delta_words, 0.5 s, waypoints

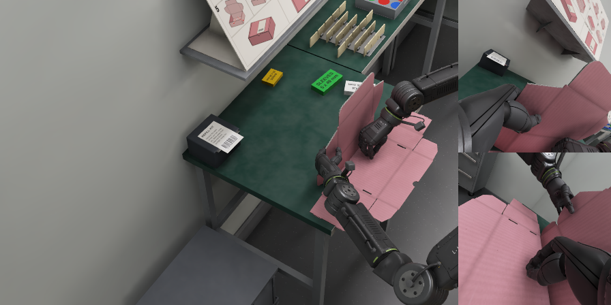R 310 1419 1179, -8 100 -4, -87 -9 -48, 0, tips 12 36 104, 18 43 106, 4 41 105, -11 42 102, -23 43 92. L 198 1310 1113, 54 23 81, 84 -7 -54, 0, tips 12 -39 102, 17 -50 106, 3 -52 105, -10 -53 102, -23 -53 92. Base. Camera 2234, -6 76 65, 100 8 0

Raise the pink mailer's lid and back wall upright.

R down 7 tipaway 0t507538473i497476486m501489493l500500500 L left 1 away 1 tipaway 0 open 1t500498499i500502499m500501500r500500500l500501500 B500500500
